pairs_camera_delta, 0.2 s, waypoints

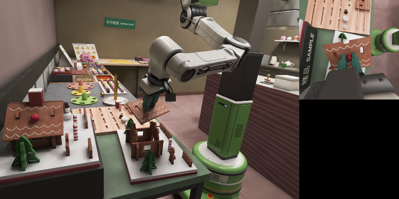R -2 18 676, -21 66 72, 80 -31 52, 18. Base. Camera 404, 7 -95 -31

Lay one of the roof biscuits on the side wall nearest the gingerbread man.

position x=+3 y=+8 z=-31 rotation rx=+1.5 ry=+5.4 rz=+7.8 grip=-1 | base forward=+0 left=+0 turn_left=+0.0
